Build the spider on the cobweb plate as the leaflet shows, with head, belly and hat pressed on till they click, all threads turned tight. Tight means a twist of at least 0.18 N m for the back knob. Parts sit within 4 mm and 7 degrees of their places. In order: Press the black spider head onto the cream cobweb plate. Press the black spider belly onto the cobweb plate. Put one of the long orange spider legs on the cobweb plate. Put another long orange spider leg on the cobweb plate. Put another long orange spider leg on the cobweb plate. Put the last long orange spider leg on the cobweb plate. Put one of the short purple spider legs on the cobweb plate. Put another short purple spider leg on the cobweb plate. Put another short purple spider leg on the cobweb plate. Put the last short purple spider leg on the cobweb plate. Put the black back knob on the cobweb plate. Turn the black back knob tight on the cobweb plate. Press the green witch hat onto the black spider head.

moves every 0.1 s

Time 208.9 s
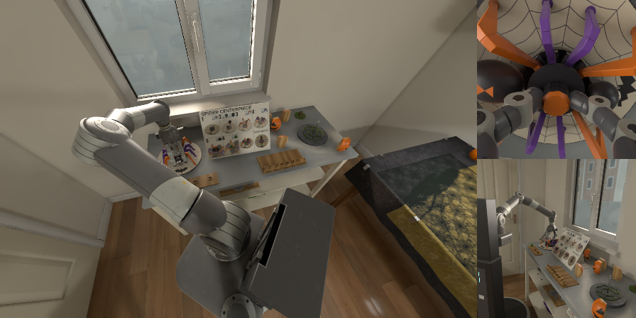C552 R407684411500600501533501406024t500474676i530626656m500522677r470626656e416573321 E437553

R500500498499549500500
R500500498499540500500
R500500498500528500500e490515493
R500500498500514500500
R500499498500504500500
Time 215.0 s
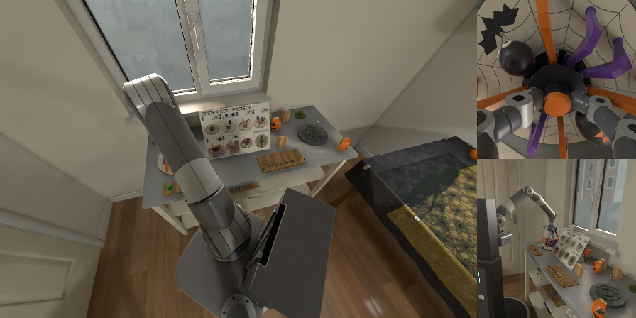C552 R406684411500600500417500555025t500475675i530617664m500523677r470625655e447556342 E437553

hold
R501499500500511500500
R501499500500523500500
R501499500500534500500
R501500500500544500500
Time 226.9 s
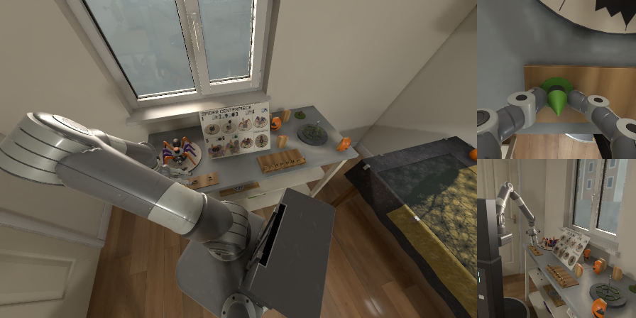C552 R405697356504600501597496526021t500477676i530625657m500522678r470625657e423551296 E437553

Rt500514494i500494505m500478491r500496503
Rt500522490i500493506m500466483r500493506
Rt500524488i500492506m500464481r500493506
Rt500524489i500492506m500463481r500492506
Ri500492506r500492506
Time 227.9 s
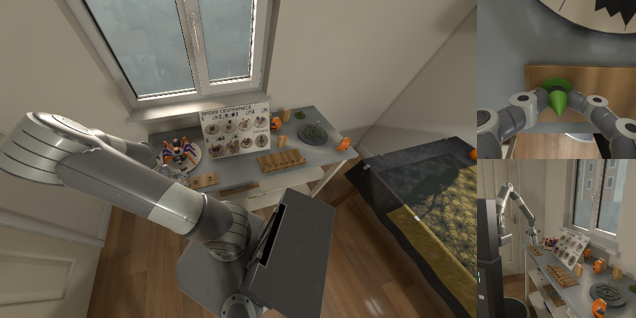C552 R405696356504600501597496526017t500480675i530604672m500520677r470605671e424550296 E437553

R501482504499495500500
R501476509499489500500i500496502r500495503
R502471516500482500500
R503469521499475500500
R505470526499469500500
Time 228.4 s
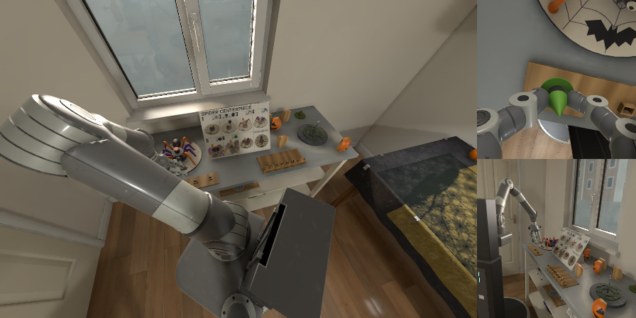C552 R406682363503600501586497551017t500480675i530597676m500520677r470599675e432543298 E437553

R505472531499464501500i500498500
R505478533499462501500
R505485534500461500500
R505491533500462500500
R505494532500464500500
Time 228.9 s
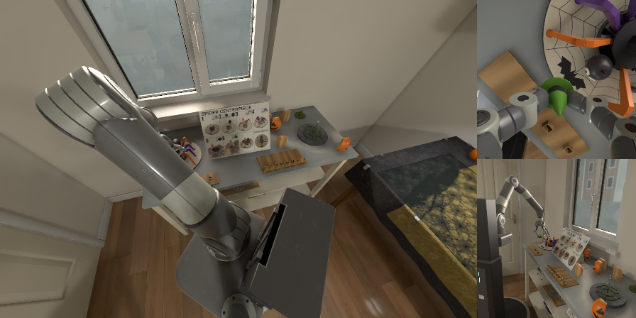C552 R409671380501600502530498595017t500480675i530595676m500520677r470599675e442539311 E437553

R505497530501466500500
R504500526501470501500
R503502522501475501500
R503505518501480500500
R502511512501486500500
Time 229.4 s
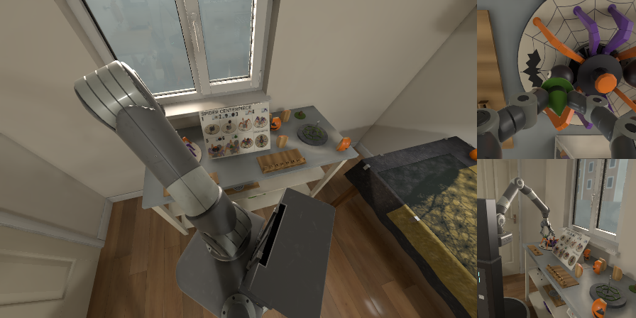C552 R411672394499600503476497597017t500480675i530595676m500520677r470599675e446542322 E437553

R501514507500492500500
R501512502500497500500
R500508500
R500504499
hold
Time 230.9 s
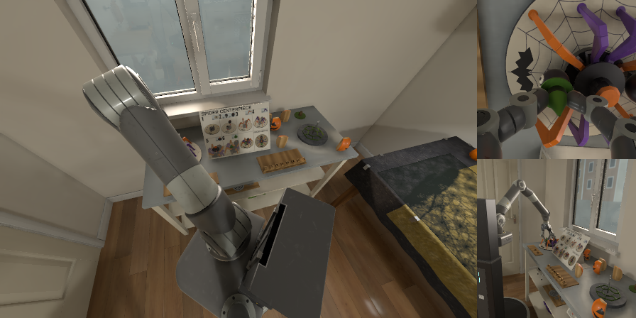C552 R411680396499600506468494595017t500480675i530595676m500520677r470599675e444545325 E437553

R500503500
R500502500
R500501500
R500501500
hold
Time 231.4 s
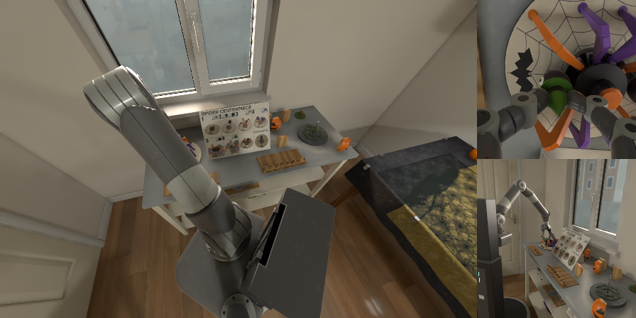C552 R411681396499600506468494595017t500480675i530595676m500520677r470599675e443546326 E437553

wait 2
R500501500
R500502500
R500503500
R500504500
R500505500
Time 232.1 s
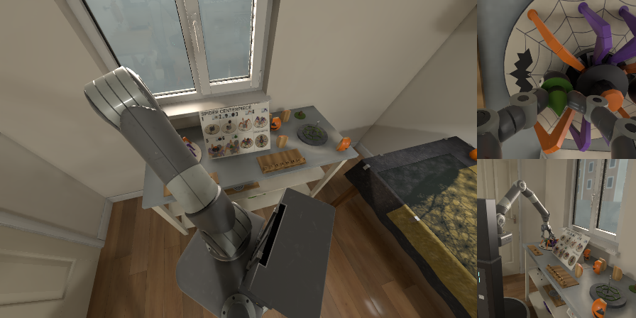C552 R411682396499600506468494595017t500480675i530595676m500520677r470599675e443546326 E437553

R500507500
R500509500
R500510500
R500511501500500499500
R500512501
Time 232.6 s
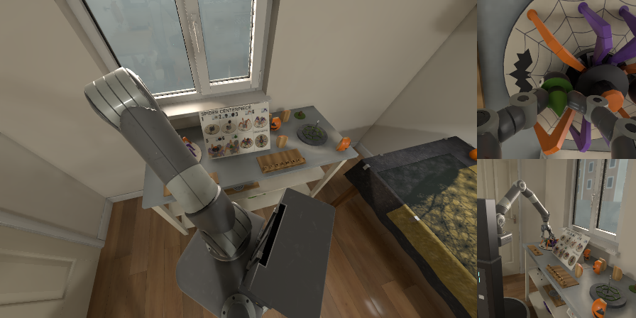C552 R411682397499600506468494595017t500480675i530595676m500520677r470599675e442547327 E437553

hold
hold
R500509500
R500506500
R500503500
R500500500
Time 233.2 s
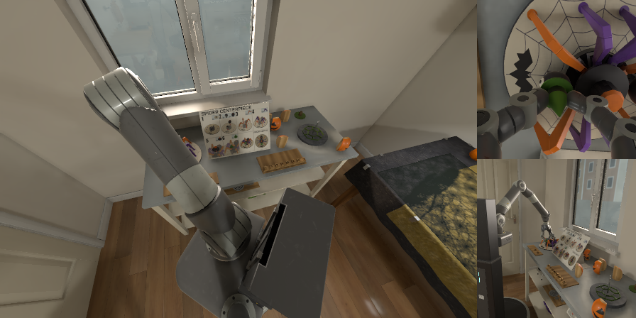C552 R411682396499600506468494595016t500480675i530595676m500520677r470599675e443546326 E437553

R501499500
R500498500
hold
R500498500
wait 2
R500500500
R501502500
R501504500
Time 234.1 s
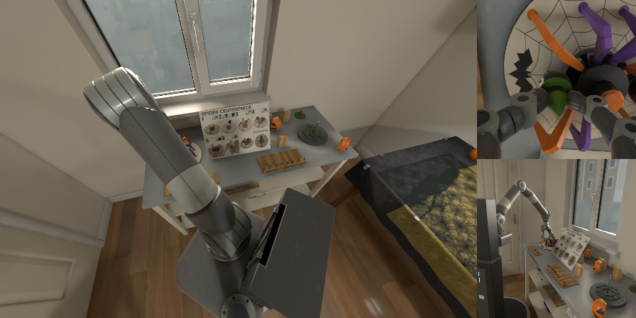C552 R411682396499600506468494595017t500480675i530595676m500520677r470599675e443546326 E437553

R501506500
hold
hold
R501504500
R501502500
R501500500
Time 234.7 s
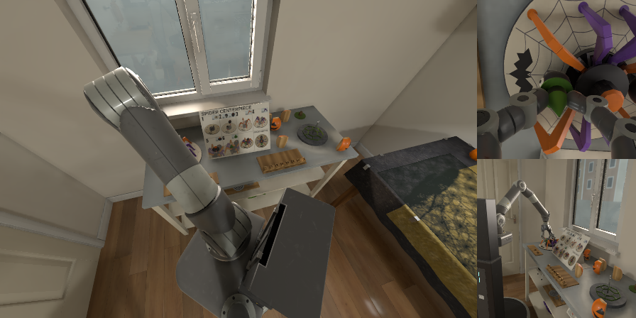C552 R411682396499600506468494595017t500480675i530595676m500520677r470599675e443546326 E437553

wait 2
Rt500512496m500481493
Rt500499500m500499500
Rt500498500m500501500
R500500500t500497500m500502500
Rt500497500m500503500
Rt500494500i500508496m500505500r500507496
Rt500494500i500519490m500505500r500514491
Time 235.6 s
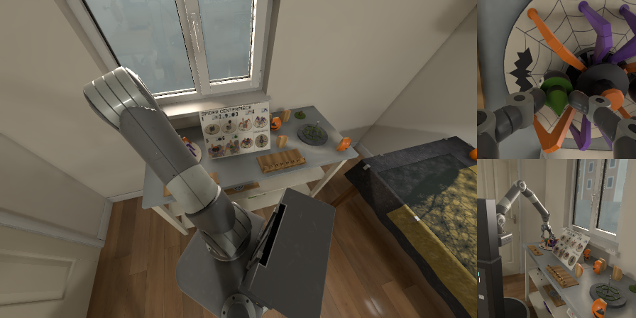C552 R411682396500600506468494595025t500475675i530596675m500524678r470599675e443546326 E437553

R500500500i500520488r500515490
Ri500519488r500515490
Ri500512490r500514490
Ri500509493r500510492
hold
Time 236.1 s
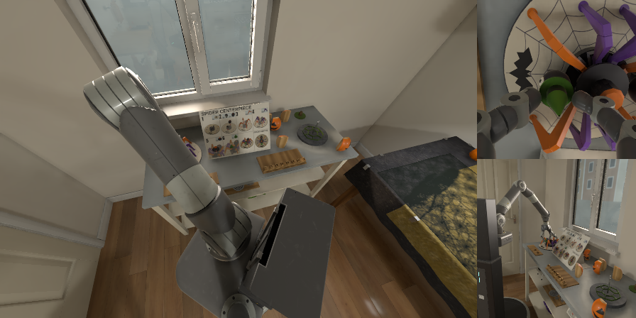C552 R411682396500600506468494595034t500471675i530622659m500528678r470621660e443546326 E437553

Rr500504497
Rr500504496
Rr500503497
R500498500
R500493500
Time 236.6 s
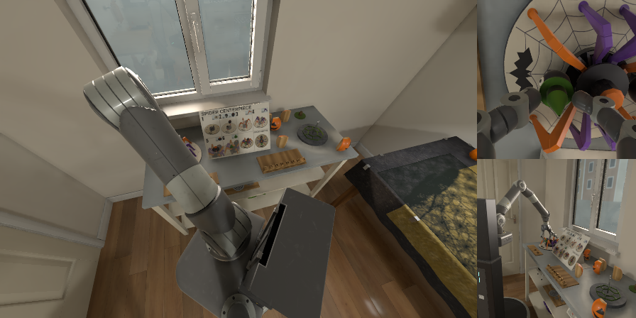C552 R411682396500600506468494595034t500471675i530624657m500528678r470624657e443546326 E437553

R500485500
R500476500
R498468499500499499500
R494460498500497498500
R486457495501494496500
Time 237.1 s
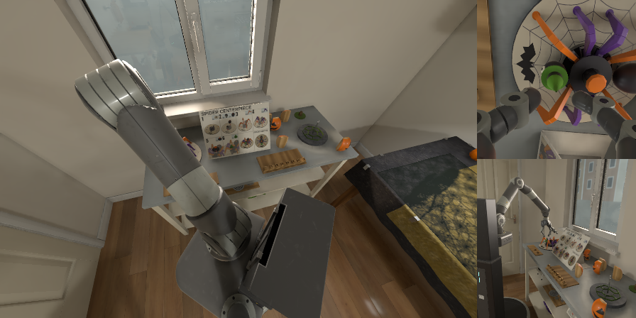C552 R410667396500600507466494594034t500471675i530624657m500528678r470624657e447540320 E437553

R476457492501490493500i500500499
R469462490502488491500
R466468491502487490500i500501499
R468473493502488490500
R472478495502489492500
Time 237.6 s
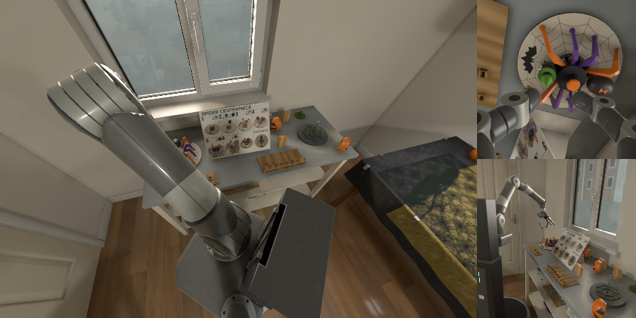C552 R395646391513598512446497584034t500471675i530625656m500528678r470624657e442539312 E437553

R477483496502491494500
R482486497501493495500
R488489499501496496500
R492493500501497498500
R496496500
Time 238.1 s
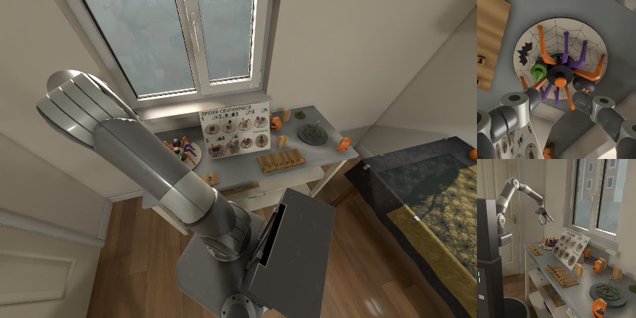C552 R386639390520597517436500577034t500471675i530625657m500528678r470624657e438542310 E437553

hold
R500500500
hold
hold
hold
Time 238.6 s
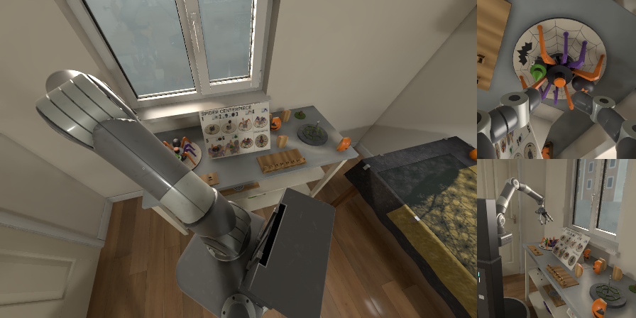C552 R386639390520597517436500577034t500471675i530625657m500528678r470624657e437542310 E437553

hold
hold
hold
hold
hold
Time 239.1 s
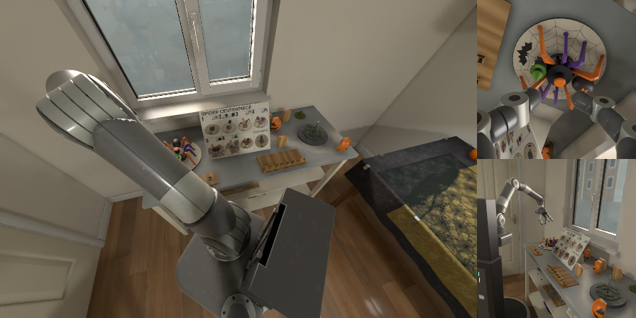C552 R386639390520597517436500577034t500471675i530625657m500528678r470624657e438542310 E437553

done
